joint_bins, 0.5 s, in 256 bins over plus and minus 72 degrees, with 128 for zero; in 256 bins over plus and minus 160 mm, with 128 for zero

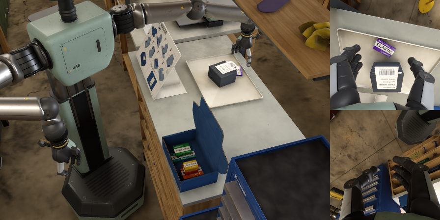R joints 121 61 -122 131 -77 8 32, 398 -293 181, 0 1 -100, -58 82 1, 37, tips 0 -28 145, 23 26 146, 0 26 147, -23 27 147. L joints 96 68 -140 25 -69 38 -146, 354 828 110, -1 4 -100, 94 -35 -2, 112, tips 0 65 145, 23 -63 147, 0 -64 146, -23 -64 146. Torso joints 809. Base. Camera 1178 -496 1225, -52 46 -72, 67 74 -1

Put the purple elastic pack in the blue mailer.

128 128 128 128 128 128 128 74 128 128 128 128 128 128 128 128 128 128 128 128 107 126 135 126 144 136 131 226 128 128 128 128 128 128 128 128 128 128 128 128 127 128 128 128
